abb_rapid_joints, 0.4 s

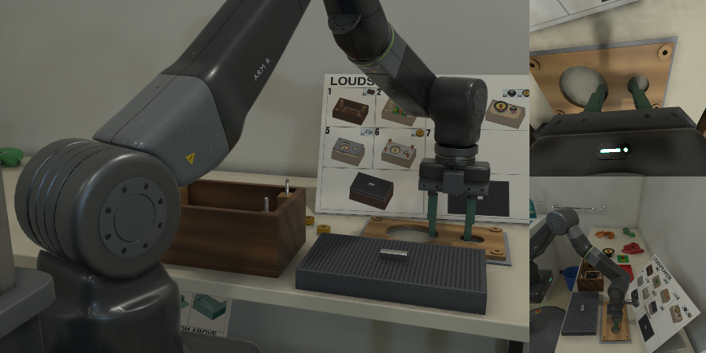R joints 24 60 60 0 60 -24, 614 -315 24, 0 1 -100, -1 -100 -1, 48. Torso joints 411. Base. Camera -392 -328 381, 91 32 -26, 32 -95 -1
MoveAbsJ [23.8,59.6,60.3,0.2,60.3,-23.6], vmax, fine, tool0;
g_MoveTo 47.6;
Set_torso [411.3];
Set_base [0.0,0.0,0.0];

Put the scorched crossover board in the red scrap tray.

MoveAbsJ [20.2,50.8,68.5,-0.1,60.6,-19.8], vmax, fine, tool0;
g_MoveTo 50.6;
Set_base [0.1,0.1,0.0];
